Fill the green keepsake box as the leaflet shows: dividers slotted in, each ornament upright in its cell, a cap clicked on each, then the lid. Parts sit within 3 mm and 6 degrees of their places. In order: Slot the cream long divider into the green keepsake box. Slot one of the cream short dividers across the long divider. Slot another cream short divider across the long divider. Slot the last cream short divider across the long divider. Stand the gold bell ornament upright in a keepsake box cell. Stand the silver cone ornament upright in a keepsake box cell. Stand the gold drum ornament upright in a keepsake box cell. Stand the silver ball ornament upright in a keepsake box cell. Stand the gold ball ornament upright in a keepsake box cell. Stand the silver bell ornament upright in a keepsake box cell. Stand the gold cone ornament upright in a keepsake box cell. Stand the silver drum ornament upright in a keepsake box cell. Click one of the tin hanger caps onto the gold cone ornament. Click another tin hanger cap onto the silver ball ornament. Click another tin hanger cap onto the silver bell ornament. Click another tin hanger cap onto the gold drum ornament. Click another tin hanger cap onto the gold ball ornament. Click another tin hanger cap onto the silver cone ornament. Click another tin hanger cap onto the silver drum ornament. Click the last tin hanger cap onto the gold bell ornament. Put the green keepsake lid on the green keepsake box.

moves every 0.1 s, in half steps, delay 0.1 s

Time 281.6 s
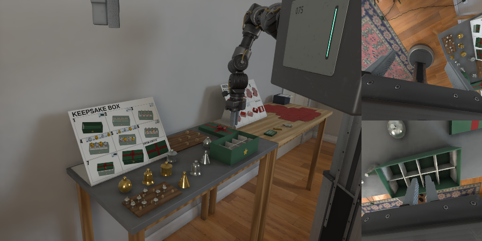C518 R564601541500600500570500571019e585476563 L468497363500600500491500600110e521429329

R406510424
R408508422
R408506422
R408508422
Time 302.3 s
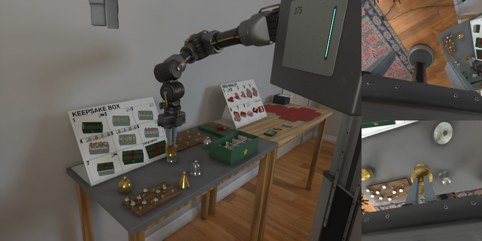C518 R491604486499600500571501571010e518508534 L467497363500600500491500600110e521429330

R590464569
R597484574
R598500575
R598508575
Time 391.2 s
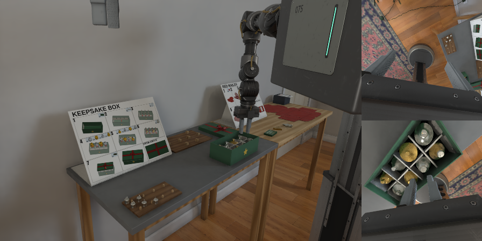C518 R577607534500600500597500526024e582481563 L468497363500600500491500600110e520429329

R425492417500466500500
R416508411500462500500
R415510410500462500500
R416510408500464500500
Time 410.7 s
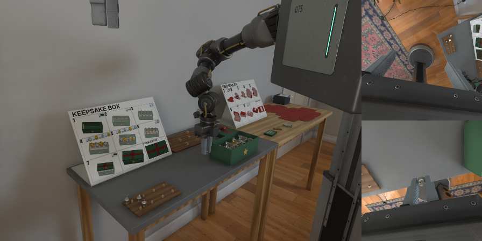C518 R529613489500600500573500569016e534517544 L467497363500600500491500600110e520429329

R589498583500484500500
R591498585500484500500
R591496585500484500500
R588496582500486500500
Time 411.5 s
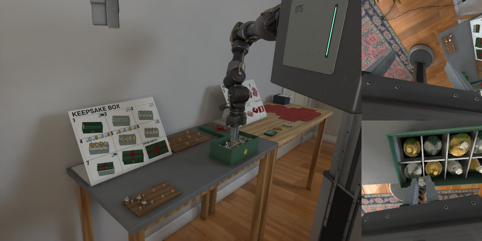C518 R564613521500600500557500582016e572493563 L467497363500600500491500600110e520429329

R517500515
hold
hold
hold
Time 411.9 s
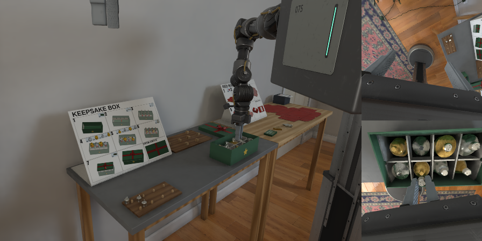C518 R569613526500600500555500584016e575490563 L467497363500600500491500600110e520429329

R499508499
R499520499
R499536499
R500544500
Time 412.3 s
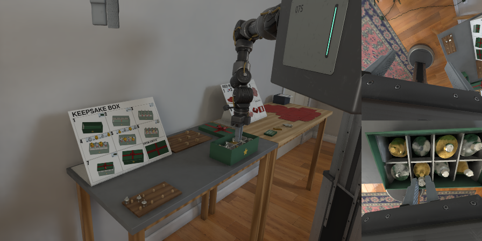C518 R569615526500600500555500583016e574492563 L467497363500600500491500600110e520429329

R500538500
R500528500
R500520500
R501516499
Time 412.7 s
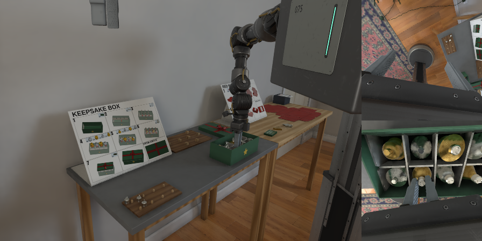C518 R569623526500600500555500583016e571498562 L467497363500600500491500600110e520429329

hold
hold
R500500500
R500494500
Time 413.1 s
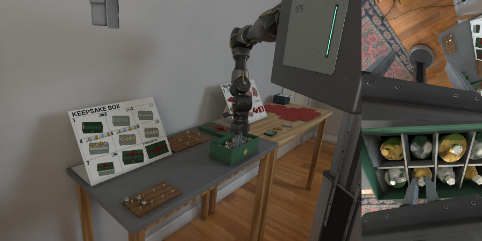C518 R569624526499600500555500583016e570500562 L467497362500600500491500600110e520429329

R500490500
R499486499
R500490497
hold
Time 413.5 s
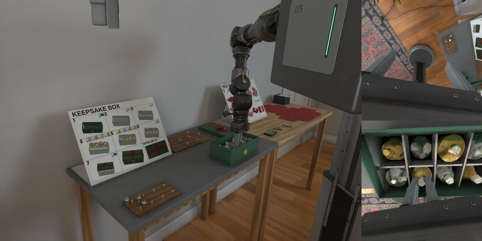C518 R569622526500600500555500584016e571498562 L467497363500600500491500600110e520429329

hold
hold
R500508500
R500514500
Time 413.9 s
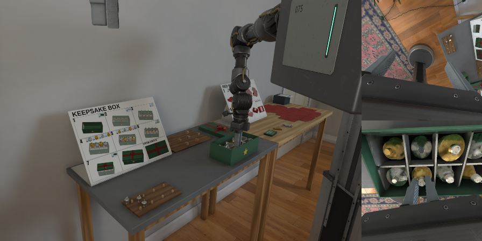C518 R569622526500600500555500584016e571498562 L467497363500600500491500600110e520429329

R501512499
R501504499500500500515
R501500499500500500508
R500502500
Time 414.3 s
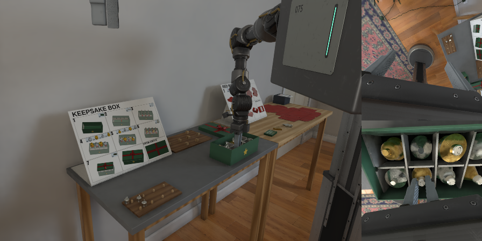C518 R569624526500600500555500583023e570500562 L467497363500600500491500600110e520429329

hold
hold
hold
R501486499
R501468499
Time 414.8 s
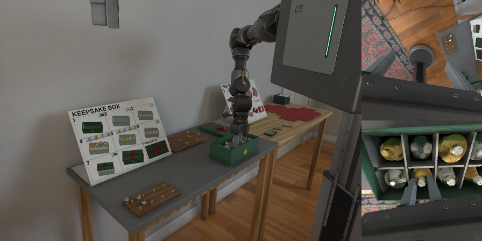C518 R569624526500600500555500583024e570500562 L467497363500600500491500600110e520429329

R499438499
R492420491500498500500
R464434468500492500500
R434464441500488500500
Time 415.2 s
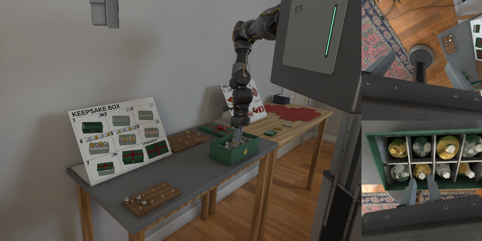C518 R568613525500600500555500584024e574491563 L467497363500600500491500600110e520429329

R413488425500484500500
R406500421501484499500e416574481
R406506421501484499500e396576469
R406504421500484500500
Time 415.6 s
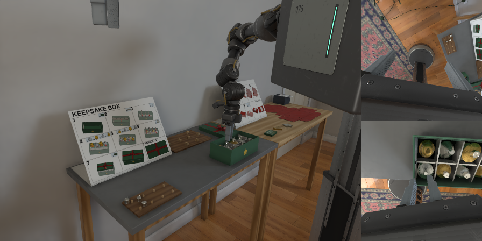C518 R553609512500600500546500589024e565499561 L467497363500600500491500600110e520429329

R409504421500484500500
R409502421500484500500
R408504419501482499500
R409504421501482499500
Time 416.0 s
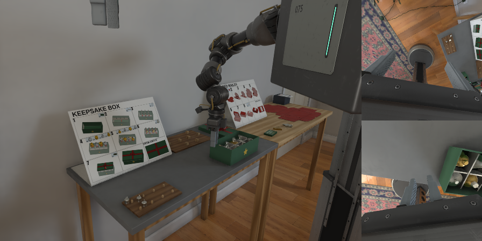C518 R534610497499600499536501593024e544511551 L467497363499600500491500600110e520429329

R409504421500484500500
R409504421500484500500e410518420
R410504420501484501500e413512417
R409502421501484501500
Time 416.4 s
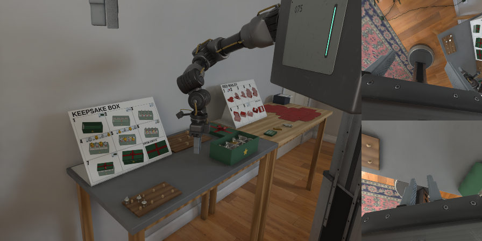C518 R517610483500600499526501597024e524518536 L467497363500600500491500600110e520429329

R412502421500484500500
R408502419500484500500
R409504421500484500500
R408502422501484501500
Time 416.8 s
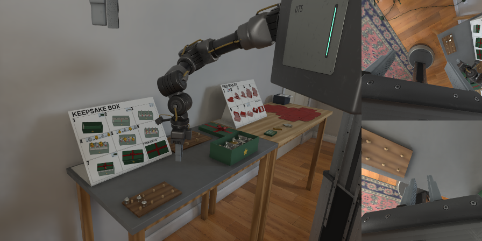C518 R499611467500600500515500599024e510519519 L467497363500600500491500600110e520429329

R409502421500484503500
R409502421499484501500
R409504421500484500500
R409504421501484501500
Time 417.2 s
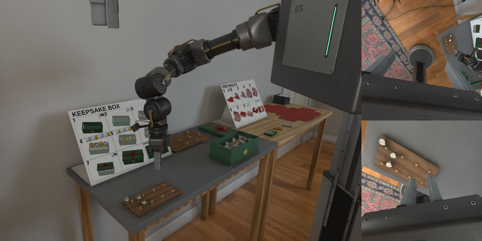C518 R480612451500600500504500600024e500520500 L467497363500600500491500600110e520429329

R416504425500484503500
R424502434500486503500
R443500452499490501500
R464500471500494500500
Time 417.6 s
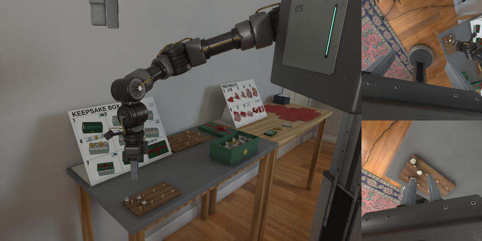C518 R460613434500600500491500600024e494518477 L467497363500600500491500600110e520429329

R482500487
R494500497500498503500
hold
hold
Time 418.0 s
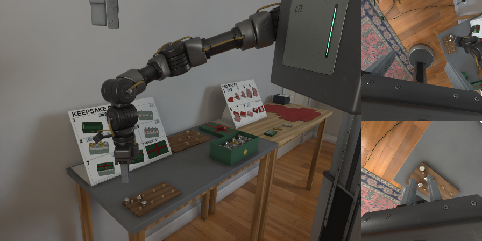C518 R456613430500600500488500599024e493517469 L467497363500600500491500600110e520429329

hold
R500510500
R500526500
R501552499
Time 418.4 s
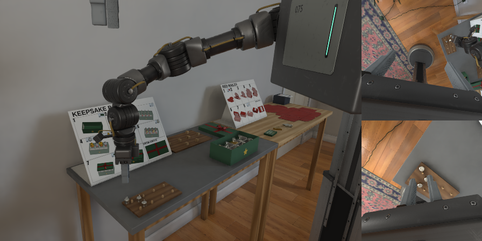C518 R456613430499600500488500599024e493518470 L467497363500600500491500600110e520429329

R501574501
R501580501
R500570500
R500550497
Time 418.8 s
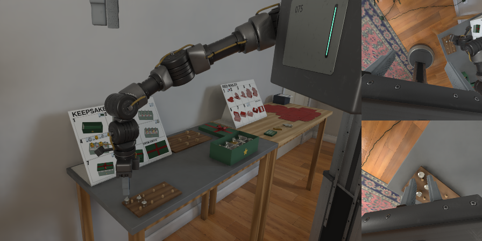C518 R456627431500600500488500599024e497525463 L467497363500600500491500600110e520429329

R500534500
R500516500
hold
hold
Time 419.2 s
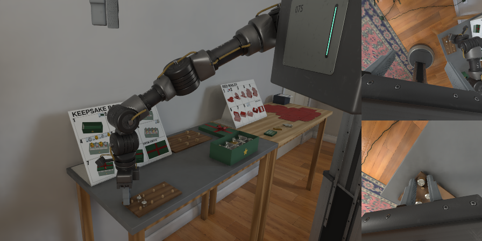C518 R456634430500600500488500599024e500530456 L467497363500600500491500600110e520429329

R500500500500500500476
hold
hold
hold
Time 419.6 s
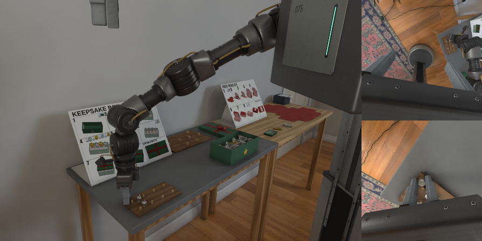C518 R456634430500600500488500599017e500530455 L467497363500600500491500600110e520429329

hold
hold
R500486500
R500468500
R500438500
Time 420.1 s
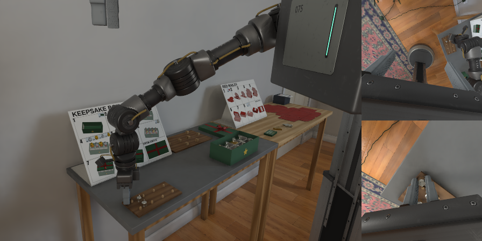C518 R456634430500600500488500599016e499530456 L467497363500600500491500600110e520429329

R503412503
R511394512
R523392522500504497500
R537410536500514497500e489450587
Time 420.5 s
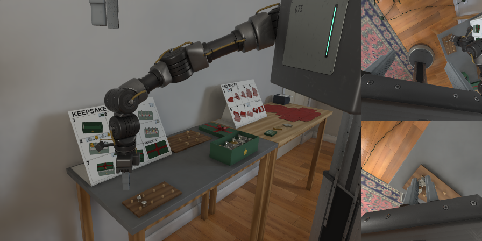C518 R456618431499600500488500599016e494521470 L467497363500600500491500600110e520429329

R548436551501526499500e497458590
R562466566501536499500e507460598
R574486576500540497500e515474598
R585500585500542497500e529492604
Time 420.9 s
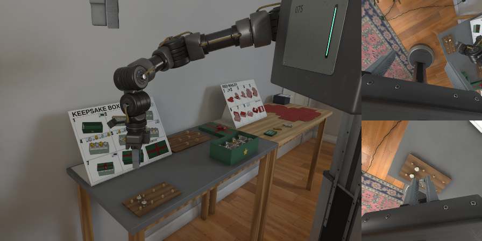C518 R465604440498600500504500600016e494512489 L467497363500600500491500600110e520429329

R588508588499542499500e541506607
R588510590499542499500
R586510589500542497500
R585508587501542499500
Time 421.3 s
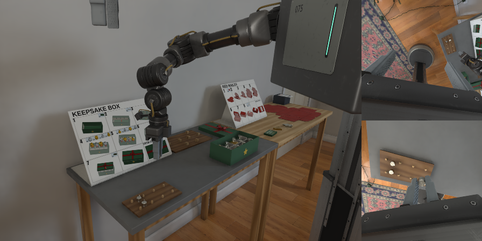C518 R480604455499600500529501596016e501511510 L467497363500600500491500600110e520429329

R585508585501542499500
R585508587500542500500
R586508589499542499500
R586508589499540499500
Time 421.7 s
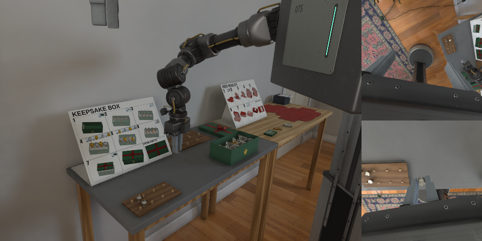C518 R499606475499600500558500581016e514513528 L467497363500600500491500600110e520429329

R585508587500540500500
R587508586500540500500
R585508585500542500500
R585508587500542500500
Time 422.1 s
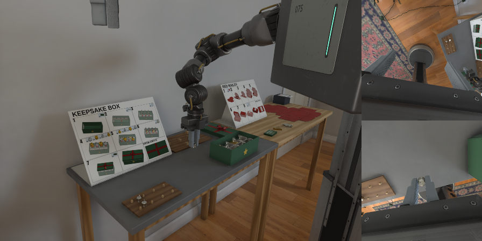C518 R516608493499600500579500561016e532511545 L467497363500600500491500600110e520429329

R584508586500540500500
R584506586500540500500
R585506587499542499500
R584506586500540500500
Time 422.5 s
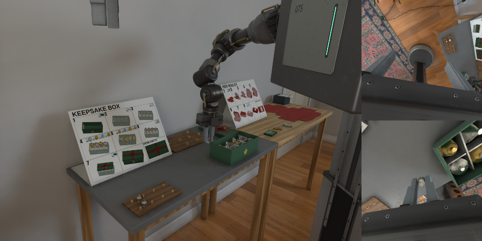C518 R531610508500600500592500539016e553504557 L467497363500600500491500600110e520429329

R584508586500540500500
R581508583500538500500
R571506573500534500500
R551504554500526500500
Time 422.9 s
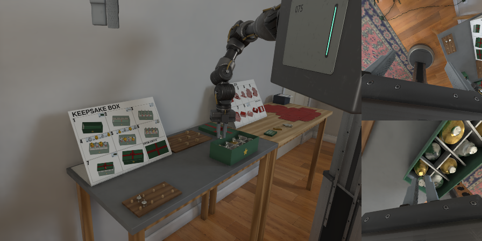C518 R550611528500600500600500508016e571493563 L467497363500600500491500600110e520429329

R534502536500518500500
R516500517
hold
hold
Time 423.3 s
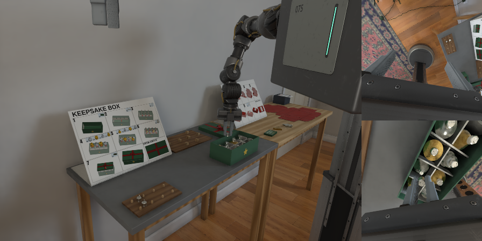C518 R558612536500600500600500495016e576488563 L467497363500600500491500600110e520429329

hold
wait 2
R500510500
R500522500
R500536500
